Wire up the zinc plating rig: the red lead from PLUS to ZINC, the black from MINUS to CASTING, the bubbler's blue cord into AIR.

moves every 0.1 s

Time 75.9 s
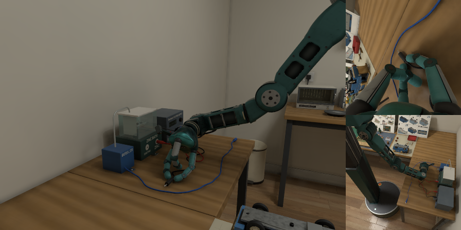C513 R499585409466567434532574559025t500530607i514508653m486508653e578529432

R499506498
hold
Ri502501501m497501501
Ri503502502m496502501
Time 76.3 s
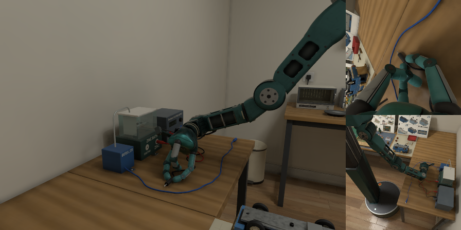C513 R499585409465567434531574559023t500530607i513507652m487507652e577528433

Ri504502503m495503502
Rt500499498i493496499m506496499
Ri485491490m516491490
Rm515491490
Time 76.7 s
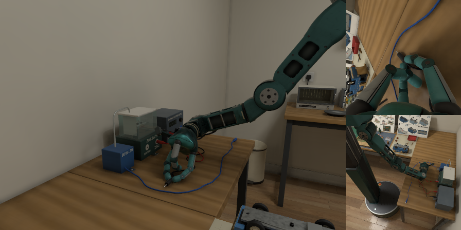C513 R499585409466567434531574559017t500529605i509505651m491505651e577528433

Ri490495493m510495493
Rt500500501i491496495m509496495
Ri492496495m508496495
Ri492496495
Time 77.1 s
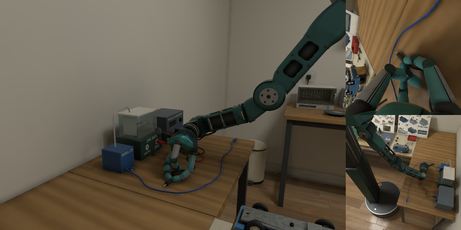C513 R499586409466567434531574559016t500529606i509505650m491505650e577528433

hold
hold
hold
hold
R500493500
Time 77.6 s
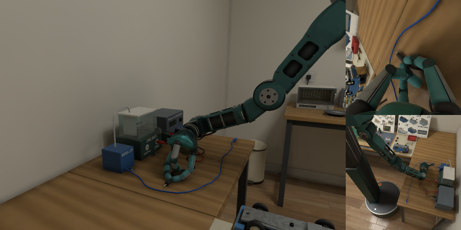C513 R499586409466567434532574559016t500529606i509505650m491505649e577528433

R501484500
R501479500
R501481500
R500489500
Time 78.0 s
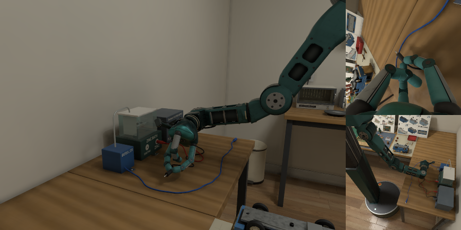C513 R499578409466568435532574560016t500529606i509505650m491505649e581531430

hold
hold
R500500500
R499499500500501501500
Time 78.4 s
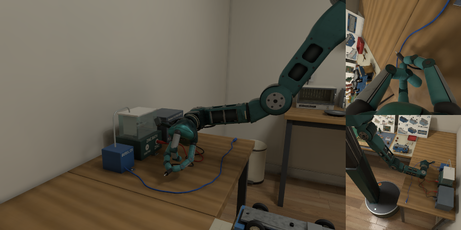C513 R499577409466567435532574559016t500529606i509505650m491505649e581531430

R490496500502507504500
R480494501504516506500
R472495506503526505500
R467497512501534504500
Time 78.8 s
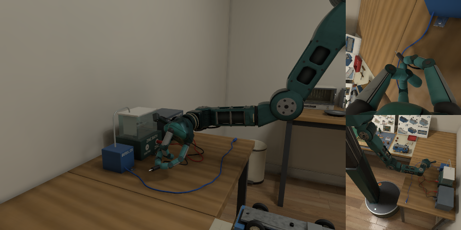C513 R489575411444567451543574552016t500529606i508505650m491505649e587534426

R471498520500538503500
R479498526499540502500
R490498531498540502500t500500501
R501499535497540501500
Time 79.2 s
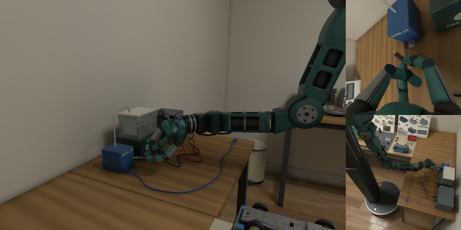C513 R481574424425565488562576518015t500529606i507504649m492505649e597538419

R512500537497540499500
R520500538496539498500t500500498
R523502535496535498500t500500497
R522504531497530497500
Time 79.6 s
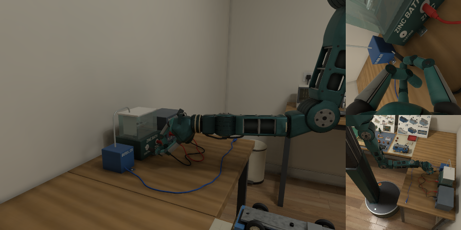C513 R489576441430567524564574479015t500529604i507504649m492505649e605540415

R513504523498521497500
R503503514499512498500
R498502508500506499500
R497501504500503499500
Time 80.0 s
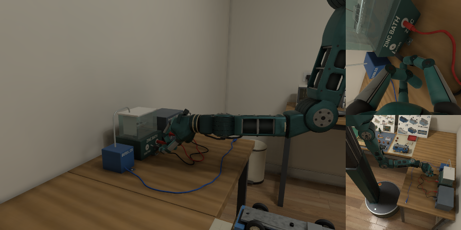C513 R491577447436569534561572467015t500529604i507504649m492505649e604540415

hold
hold
hold
hold
R499500501499501498500
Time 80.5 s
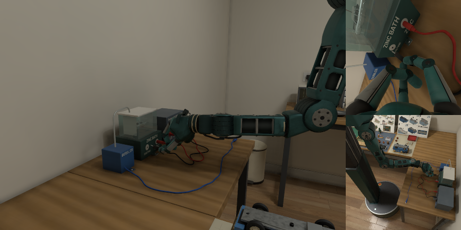C513 R491577447437570534561572467015t500529604i507504649m492505649e603540415

R498500501498501495500
R498499501497501494500
R499499501497501494500
R499499501497501495500
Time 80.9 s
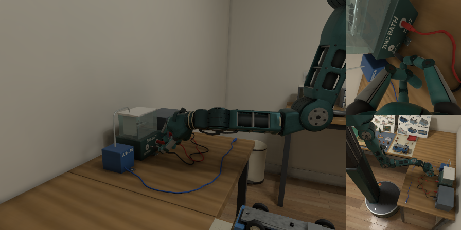C513 R490577447443576532566565463015t500529604i507504649m492505649e600539415

R498499500497501495500
R498499501497501494500
R498500501497501494500
R498500501497501495500
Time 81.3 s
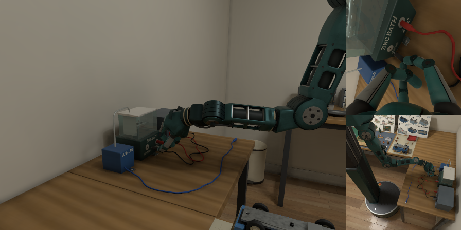C513 R489577447450582529571558459015t500529604i507504649m492505649e596538416

R498499500497501495500
R496499501498501495500
R494499503499500496500
R493500504499500498500
